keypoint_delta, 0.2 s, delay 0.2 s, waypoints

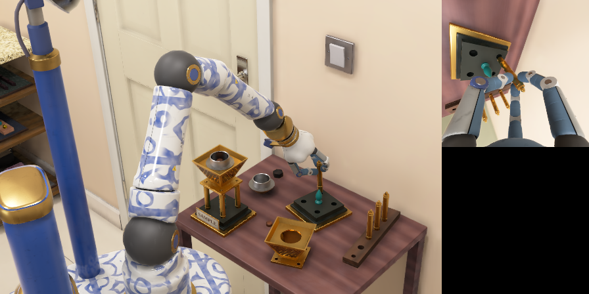R 198 1050 1513, 52 81 27, 72 -59 37, 11, tips 0 -13 145, 12 6 146, -12 7 146. Camera 1171, -3 54 84, 100 5 0

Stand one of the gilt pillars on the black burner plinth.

R505505500505496505490509497t500505498i488497494m510495495
